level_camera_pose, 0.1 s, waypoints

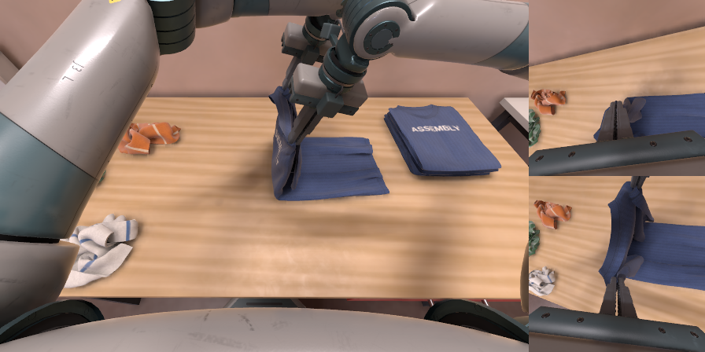R 72 362 360, -28 95 13, 96 27 5, 5. L 70 375 598, -28 92 27, 96 27 9, 3. Base. Head 0 55. Camera 1429, 0 82 57, 100 0 0
R518590340472595513596527505005 L517594399472592527596527509003 B500500500 E500500

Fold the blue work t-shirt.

R518590340474596513597526504006 L518594399473593526596526508000 E501500
